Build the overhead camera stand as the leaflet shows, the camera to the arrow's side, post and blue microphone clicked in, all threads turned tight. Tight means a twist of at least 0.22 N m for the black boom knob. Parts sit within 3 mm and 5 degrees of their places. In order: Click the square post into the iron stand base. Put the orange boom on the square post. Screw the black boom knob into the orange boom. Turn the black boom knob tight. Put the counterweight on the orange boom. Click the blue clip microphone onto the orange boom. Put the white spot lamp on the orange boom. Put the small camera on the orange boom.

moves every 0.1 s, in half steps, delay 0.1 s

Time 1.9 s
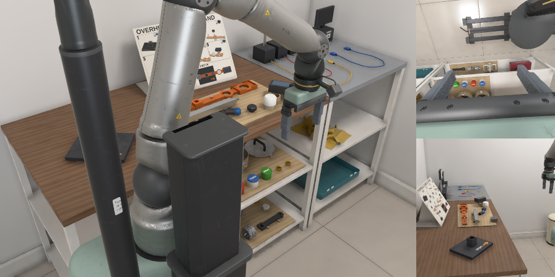C533 R559645480500600500422500438110e492544437

hold
B500497500
B500488500
B500476500
B500465500
B500455500
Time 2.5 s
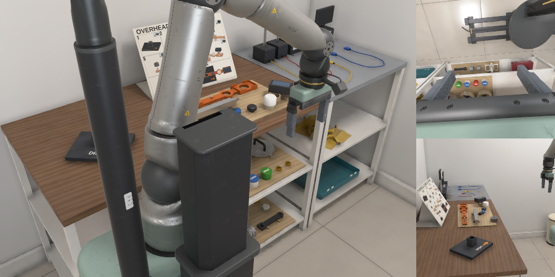C533 R564645484500600500422500438110e495544440

B500447500
B500441500
B500437499
B500436499
B500436500
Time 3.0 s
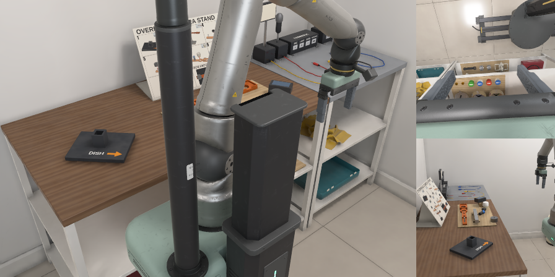C533 R589645503500600500421500438110e519544458

B500439500
B500445500
B500452500
B500461500
B500471500
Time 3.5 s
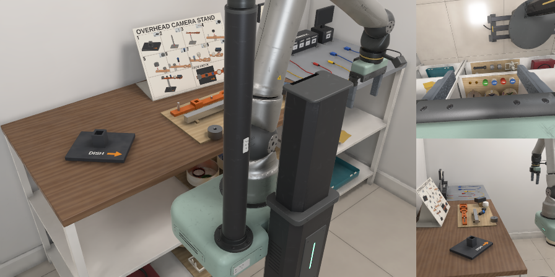C533 R613645522500600500422500438110e544544478

B500483500
B500494500
hold
hold
hold
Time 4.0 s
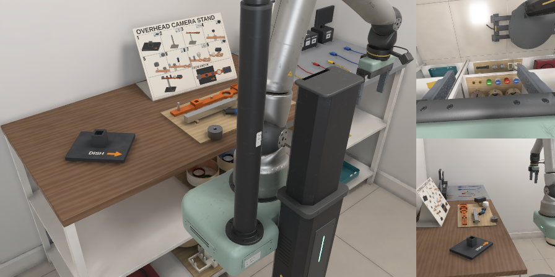C533 R618645526500600500422500438110e550544483

hold
R471506516497510503460
R439512534495522507460
R414516547492532509462
R400520554489538510500
